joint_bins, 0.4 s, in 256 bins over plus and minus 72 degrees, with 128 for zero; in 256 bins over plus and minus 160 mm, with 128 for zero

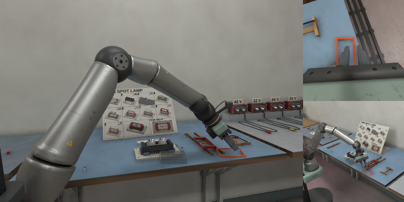R joints 54 30 -11 89 -33 35 -117, 268 -628 47, -14 -61 -78, -98 22 0, 19. Torso joints 279. Base. Camera -323 -203 318, 98 -17 -13, -17 -98 -3

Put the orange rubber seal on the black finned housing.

127 131 126 131 125 122 133 44 128 128 128 128
